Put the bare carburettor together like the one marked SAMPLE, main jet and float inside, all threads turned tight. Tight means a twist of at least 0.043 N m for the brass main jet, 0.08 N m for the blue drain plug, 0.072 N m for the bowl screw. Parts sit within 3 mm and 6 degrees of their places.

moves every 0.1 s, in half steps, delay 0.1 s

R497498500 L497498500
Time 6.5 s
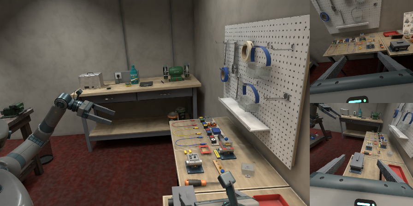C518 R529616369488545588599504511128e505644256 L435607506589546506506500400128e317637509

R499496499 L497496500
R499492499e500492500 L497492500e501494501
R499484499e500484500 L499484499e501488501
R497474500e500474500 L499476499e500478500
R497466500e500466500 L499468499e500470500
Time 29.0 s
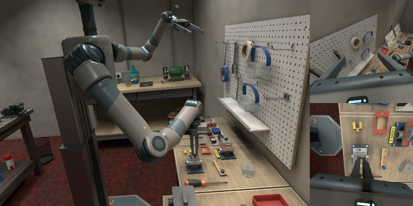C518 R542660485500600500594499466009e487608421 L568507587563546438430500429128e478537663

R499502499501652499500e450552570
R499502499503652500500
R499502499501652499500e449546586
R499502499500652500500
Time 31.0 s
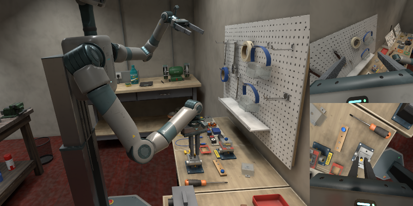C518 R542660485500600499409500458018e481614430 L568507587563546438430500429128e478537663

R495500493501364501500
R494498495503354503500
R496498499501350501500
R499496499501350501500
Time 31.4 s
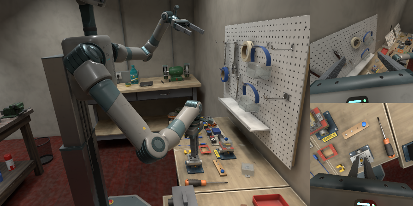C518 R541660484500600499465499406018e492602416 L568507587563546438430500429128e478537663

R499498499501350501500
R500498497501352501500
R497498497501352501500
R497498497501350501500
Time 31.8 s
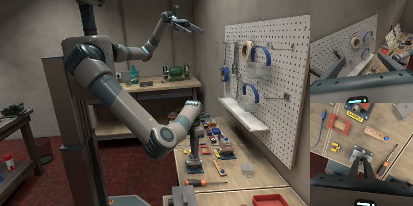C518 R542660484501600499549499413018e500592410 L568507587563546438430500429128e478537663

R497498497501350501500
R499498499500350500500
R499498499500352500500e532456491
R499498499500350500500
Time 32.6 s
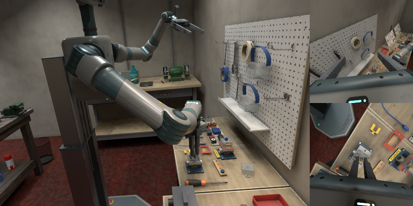C518 R541660484500600500577500563018e511575406 L568507587563546438430500429128e478538663

R499496499500350500500
R499498499500352500500
R499498499500352500500
R499498499499354501500
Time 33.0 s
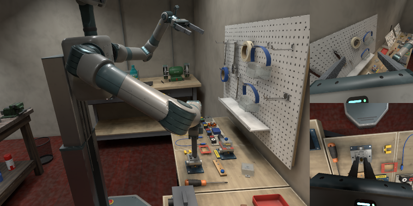C518 R541660484500600500501500600018e516568407 L568507587563546438430500429128e478538663

R499498499499372501500
R499498499500398500500
R497498497500436500500
hold
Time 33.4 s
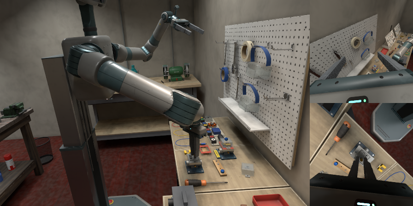C518 R542660484500600500440500580018e519563408 L568507587563546438430500429128e478538663

hold
hold
hold
R499498499500502500482
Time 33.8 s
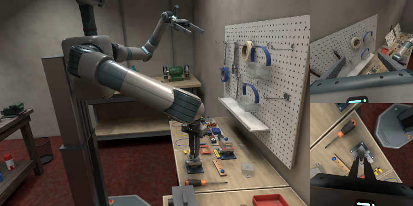C518 R541660484500600500429500571018e519562408 L568507587563546438430500429128e478538663

R499498499500522500500
R499498499500548500500
R499498499500586500500
R499498499500618500500
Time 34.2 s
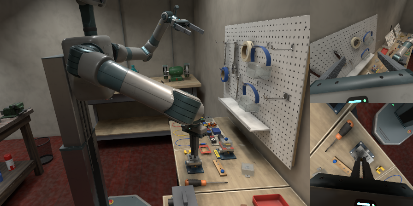C518 R541660484500600500447500585009e518564408 L568507587563546438430500429128e478538663

R499498499501640499500
R499498499501648499500
R499498499501650499500
R499498499500650500500
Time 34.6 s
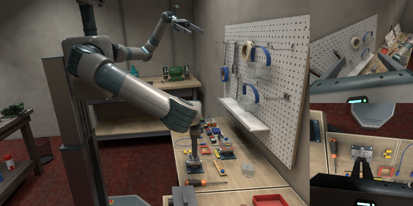C518 R541660484500600500516500599009e515569407 L568507587563546438430500429128e478538663

R499498499500650500500
R499498499500648500500
R499498499501648499500
R499498499501650499500
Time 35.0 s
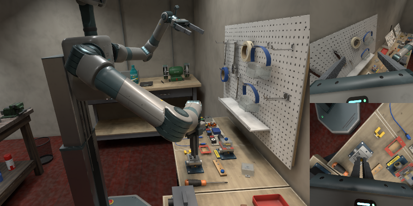C518 R541660485500600500591500542009e509578407 L568507587563546438430500429128e478538663

R499498499500650500500e464554510
R497498497500650500500
R497498497500650500500
R497498497500650500500
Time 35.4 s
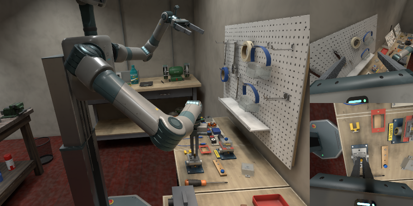C518 R542660485500600500594500467009e505585408 L568507587563546438430500429128e478537663

R497498497500650500500
R497498497500650500500
R497498497500650500500
R497498497500650500500
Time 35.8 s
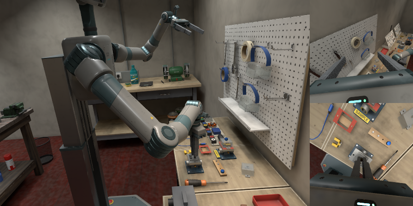C518 R542660484500600500535500406009e498594410 L568507587563546438430500429128e478537664

R497498497500648500500e457556542
R497498497500648500500
R496498499500650500500
R496498499500648500500
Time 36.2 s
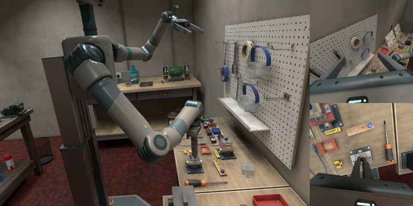C518 R542660484500600500442500419009e489605418 L568507587563546438430500429128e478537663

R496498499499628501500e479528535
R497498500500600500500e502504510
R497498500500562500500e514488494
hold
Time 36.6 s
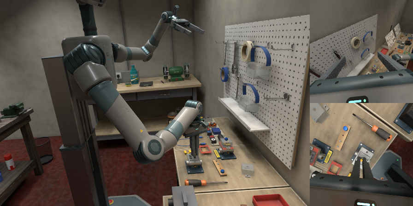C518 R542660484500600500405500470009e486608421 L568507587563546438430500429128e478537663

hold
R499498499500502500500
hold
hold
R497498500500476500510e530472476
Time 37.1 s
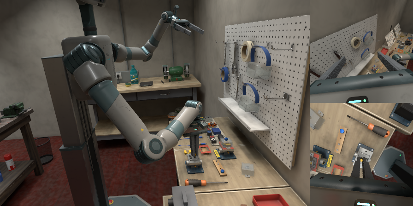C518 R542660484500600499403500474009e487608421 L568507587563546438430500429128e478537663

R497498500500448500509e553444454
R498498496500408500500
R498498496501378501500
R498498496501360501500
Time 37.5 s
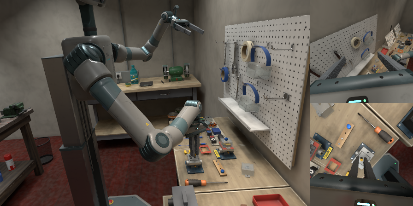C518 R542660484501600499423500436018e495599413 L568508587563546438430500429128e478538663

R497498497501352501500
R497498497500352500500
R499498499500350500500
R499498499500350500500
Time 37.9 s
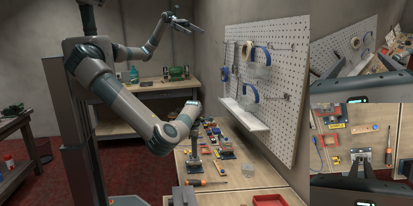C518 R541660484501600499499499400018e502589409 L568507587563546438430500429128e478538663

R499498499501350501500
R497498497501350501500
R497498497501352501500
R497498497500352500500
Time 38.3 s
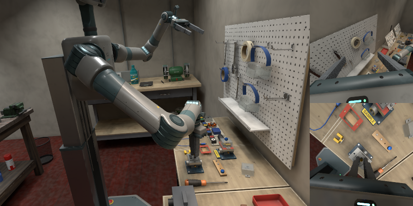C518 R541660484500600500576500435018e508581407 L568507587563546438430500429128e478538663

R499498499500352500500
R499498499500350500500
R499496499500350500500
R499496499500350500500
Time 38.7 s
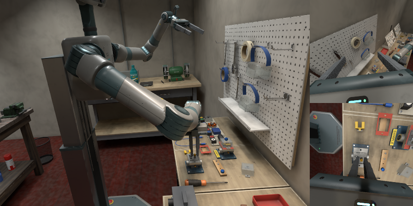C518 R541660484501600500599499516018e513573406 L568507587563546438430500429128e478538663

R499496499500350500500
R499498499500350500500
R497498497499350501500
R497498497499350501500
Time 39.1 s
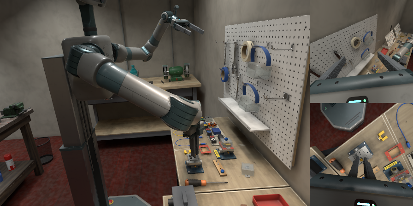C518 R541660484501600500560499580018e516567407 L568507587563546438430500429128e478538663

R499498499499350501500
R499498499501350501500e526454516
R499498499501354501500
R499498499500376500500
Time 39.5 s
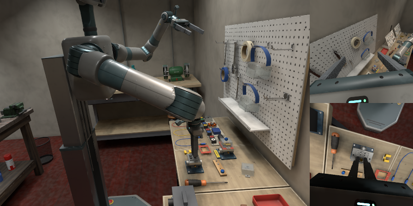C518 R541660484500600500467500594018e521558409 L568507587563546438430500429128e478537663

R497498497500402500500
R497498497500440500500
hold
R499498499
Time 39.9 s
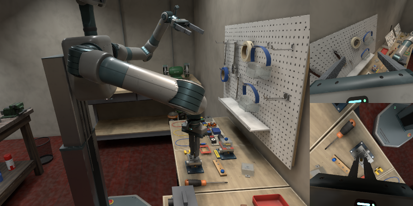C518 R541660484500600500430500572018e523555410 L568507587563546438430500429128e478537663

hold
hold
R499498499500504500482
R499498499500524500500
R499498499500552500500
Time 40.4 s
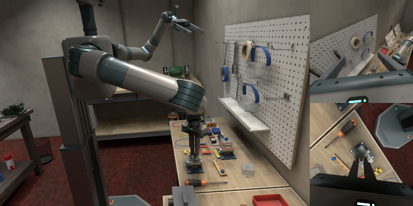C518 R541660484499600500430500571009e523555410 L568507587563546438430500429128e478537663

R499498499500590500500
R499498499500620500500
R499498499500640500500
R499498499500648500500
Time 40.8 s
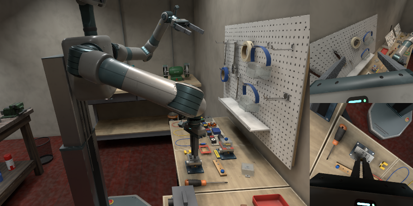C518 R541660484499600500475500597009e520560409 L568507587563546438430500429128e478538663

R499498499500650500500
R499498499500650500500
R499498499500650500500
R499498499499650499500
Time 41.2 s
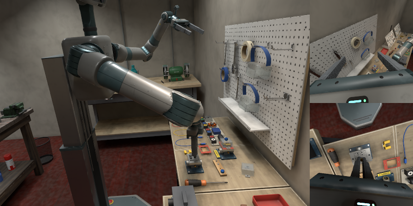C518 R541660484499600500549500587009e517565407 L568507587563546438430500429128e478537663

R499498499499650499500
R499498499500650500500
R499498499501650499500
R499498499501650499500
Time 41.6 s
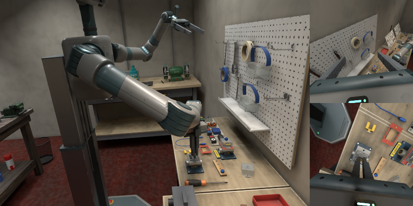C518 R541660484500600500598500518009e513573407 L568507587563546438430500429128e478537663

R497498497501650499500
R497498497500650500500
R497498497500650500500
R497498497500648500500e474542514
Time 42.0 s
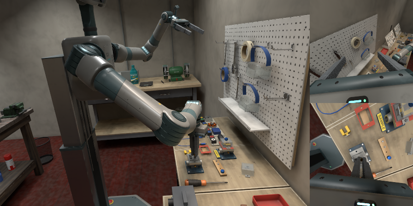C518 R542660484500600500577500436009e508581407 L568507587563546438430500429128e478537663

R497498497500648500500
R497498497500650500500
R497498497500650500500
R499498499500650500500
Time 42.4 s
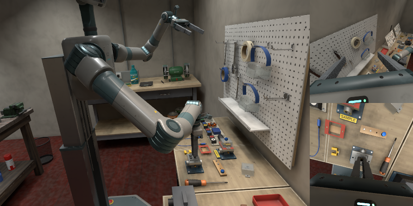C518 R542660484500600500490500400009e501591409 L568507587563546438430500429128e478537664

R499498499500650500500
R499498499500646500500
R497498497500626500500e477532522
R497498497500598500500e492514512
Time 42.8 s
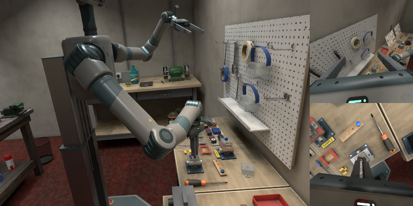C518 R542660484500600500424500435009e496597413 L568507587563546438430500429128e478537663

R497498497500560500500
hold
hold
hold
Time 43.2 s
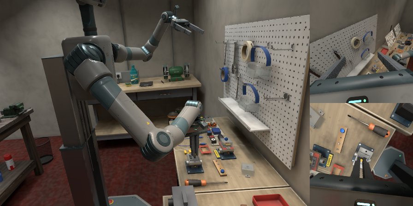C518 R541660484500600500403500474009e494600414 L568508587563546438430500429128e478538663

hold
R499498499500476500510
R499498499500450500509
R499498499500412500500
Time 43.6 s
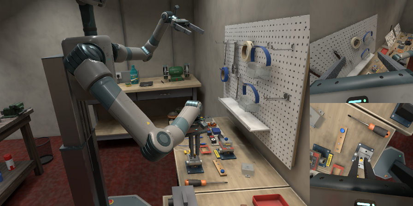C518 R541660484500600500407500464018e495598413 L568507587563546438430500429128e478538663

R499498499500384500500
R499498499500364500500
R499498499500358500500
R499498499501356501500
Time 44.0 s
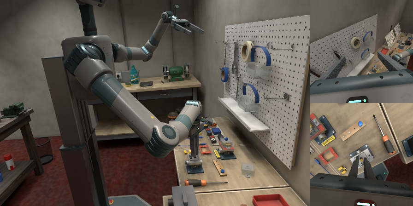C518 R542660484500600499445500417018e499593411 L568507587563546438430500429128e478538663

R497498497500356500500
R499498499501356501500
R497498500500358500500
R499496499500358500500
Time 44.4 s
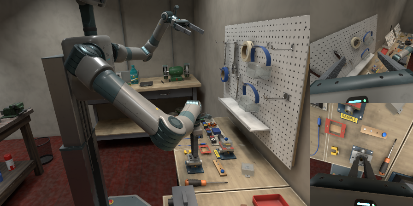C518 R541660485500600500525500403018e505585408 L568507587563546438430500429128e478538663

R497496497500358500500
R497496497501356501500
R497498497501356501500
R499498499501356501500
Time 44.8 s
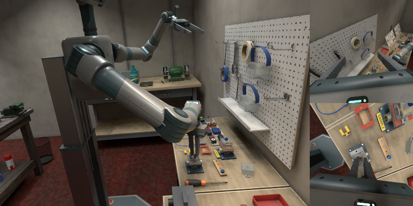C518 R541660484501600500588499453018e510577407 L568507587563546438430500429128e478538663

R499498499500356500500e530452506
R499498499500356500500
R499498499500356500500
R499498499500356500500
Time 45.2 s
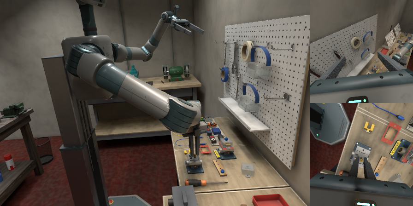C518 R541660484500600500594500535018e515569407 L568507587563546438430500429128e478537663

R499498499500360500500
R497498497500380500500
R497498497500406500500
R497498497500444500500
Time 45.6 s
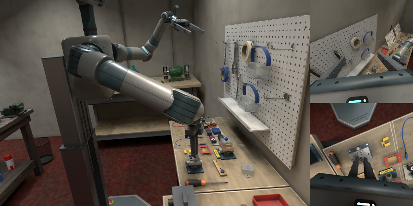C518 R541660484500600500537500593018e519561408 L568507587563546438430500429128e478537664

R499498499500472500500
hold
hold
R499498499
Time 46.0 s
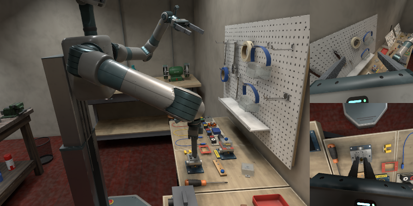C518 R541660484500600500525500597018e520560408 L568507587563546438430500429128e478537664

R499498499500506500482
R499498499500524500500
R497498497500550500500
R499498499500584500500
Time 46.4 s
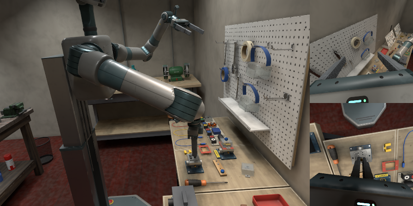C518 R542660484500600500532500595009e520561408 L568507587563546438430500429128e478537664

R499498499500614500500
R499498499500632500500e481534494
R499498499500638500500
R499498499501640499500
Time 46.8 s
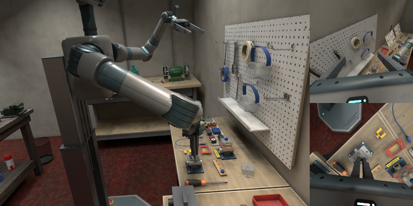C518 R541660484500600500583500556009e517566407 L568507587563546438430500429128e478537664

R499498499501640499500
R499498499501642499500
R499498499500642500500
R499498499500642500500
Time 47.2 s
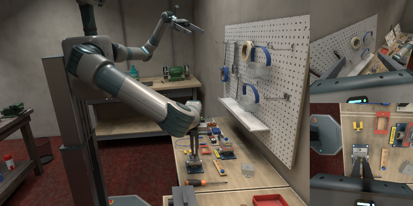C518 R541660484500600500595500468009e512574407 L568507587563546438430500429128e478537663

R499498499500640500500
R499498499501640499500
R499498499501640499500
R499498499499642499500e472542510
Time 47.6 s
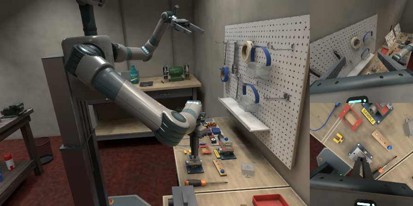C518 R541660484500600500550500414009e508580407 L568507587563546438430500429128e478537663

R499498499500642500500
R499498499500642500500
R499498499500638500500
R499498499500618500500
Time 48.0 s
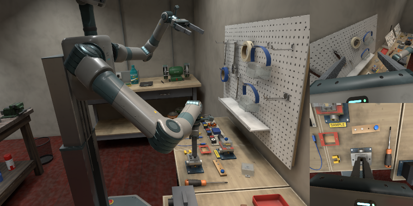C518 R542660484500600500462500408009e502590409 L568507587563546438430500429128e478537664

R497498497499592499500
R496498499499556499500
R497498497500528500500
hold
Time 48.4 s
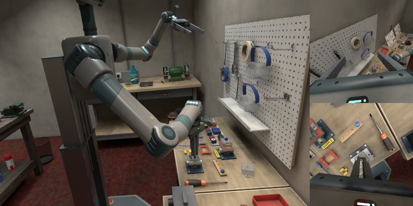C518 R542660484500600499427500431010e498594411 L568507587563546438430500429128e478537663

hold
hold
hold
R499498499500500500513
hold
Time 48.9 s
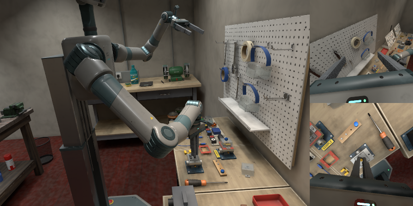C518 R542660484500600500427500432018e498594411 L568507587563546438430500429128e478537663

hold
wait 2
R497492500
R497484500499498499538
R496474504498486496500
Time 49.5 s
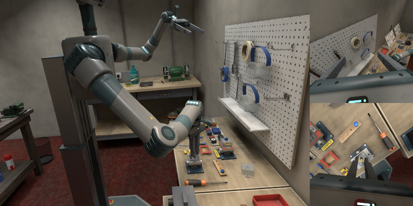C518 R541660484500600500427500432023e499594411 L568507587563546438430500429128e478537663

R496468510497470494500
R497466521495446493500
R497468533494424489500
R498474544494404486500
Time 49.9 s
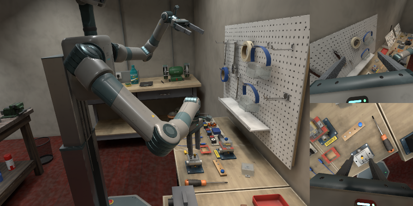C518 R541655486502600498437500422061e501592411 L568507587563546438430500429128e478537663

R498482550494392483500
R498486552498388482500
R497490554501386482500
R494496557503384481500e525462490
